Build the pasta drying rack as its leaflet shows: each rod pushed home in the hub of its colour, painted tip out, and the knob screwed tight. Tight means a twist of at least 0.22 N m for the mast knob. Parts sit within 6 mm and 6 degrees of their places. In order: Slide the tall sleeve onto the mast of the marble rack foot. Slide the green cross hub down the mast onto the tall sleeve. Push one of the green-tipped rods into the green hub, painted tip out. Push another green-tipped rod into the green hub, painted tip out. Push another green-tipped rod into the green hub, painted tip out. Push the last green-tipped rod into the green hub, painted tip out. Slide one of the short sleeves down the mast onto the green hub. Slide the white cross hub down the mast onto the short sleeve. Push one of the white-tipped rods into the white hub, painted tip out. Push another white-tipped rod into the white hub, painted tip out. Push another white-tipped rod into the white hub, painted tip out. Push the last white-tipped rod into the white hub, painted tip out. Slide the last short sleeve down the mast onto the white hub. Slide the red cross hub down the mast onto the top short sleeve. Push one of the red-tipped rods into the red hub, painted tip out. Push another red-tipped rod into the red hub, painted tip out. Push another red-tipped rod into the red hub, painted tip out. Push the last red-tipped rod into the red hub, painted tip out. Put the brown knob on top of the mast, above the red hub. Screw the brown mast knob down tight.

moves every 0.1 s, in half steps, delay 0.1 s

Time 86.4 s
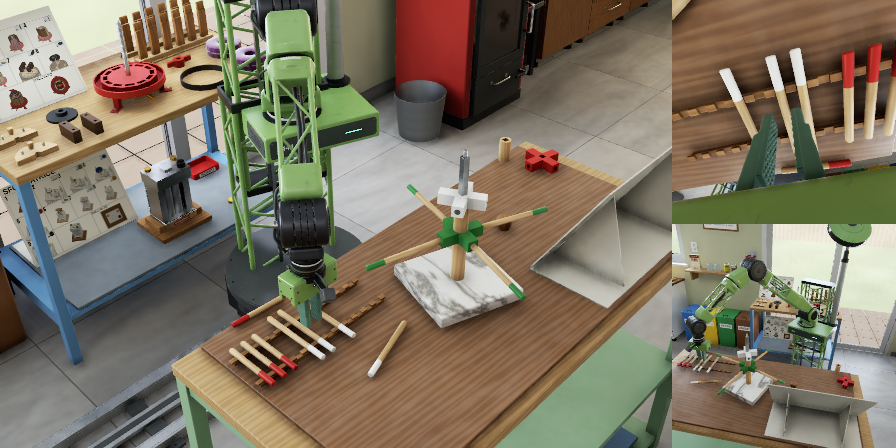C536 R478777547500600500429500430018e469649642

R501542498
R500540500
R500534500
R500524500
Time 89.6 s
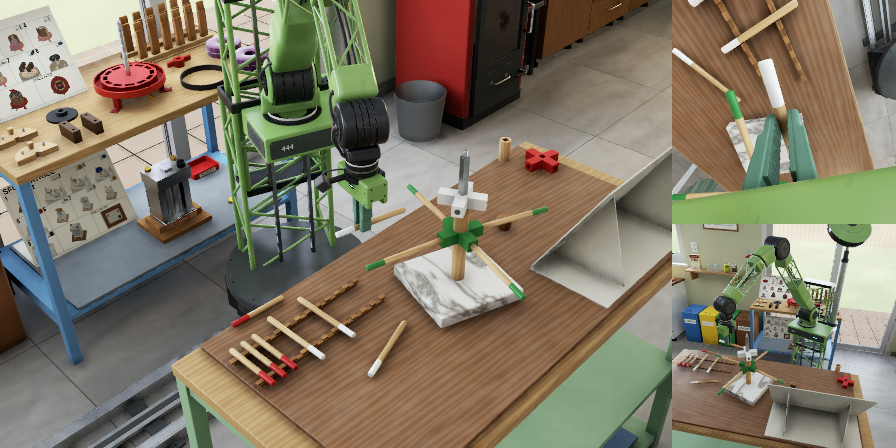C536 R506744582499600499453500588011e482618674

R528466549500566500500
R528468549501566498500
R529472547501564498500
R525480540502556501500
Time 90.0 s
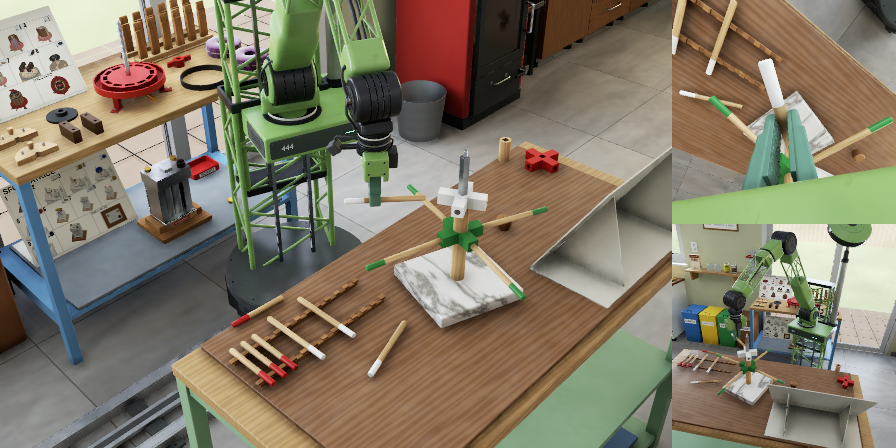C536 R513736594500600500508500600011e485610686

R523484531502544501500
R521496520500530500500
R515502511500518500500
hold
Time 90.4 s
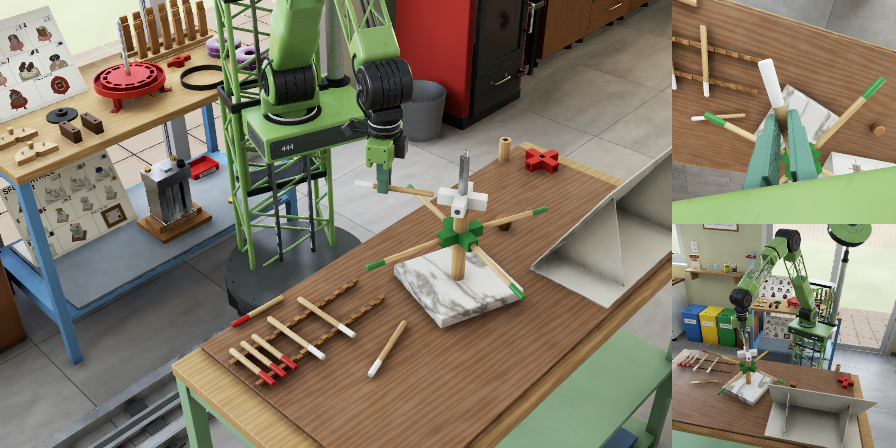C536 R517735599499600500531500595011e486608690

hold
hold
R503500499
R507498498
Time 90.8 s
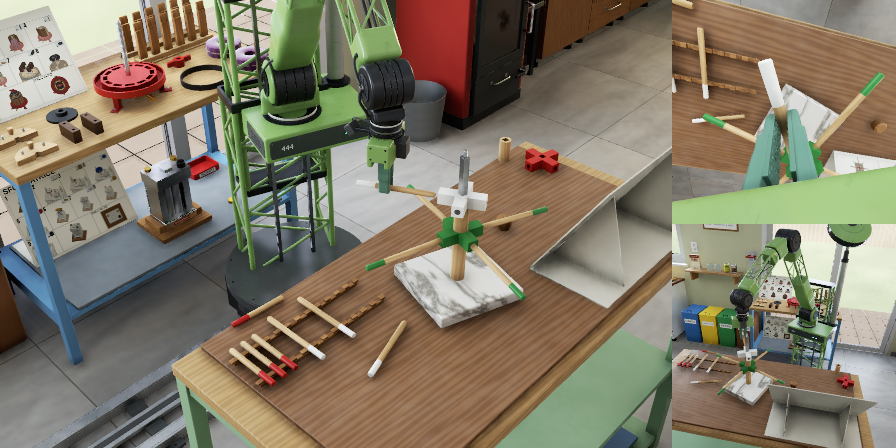C536 R517735599500600500532500595011e487608690

R509498497
R509500497
R509502497
R509500497
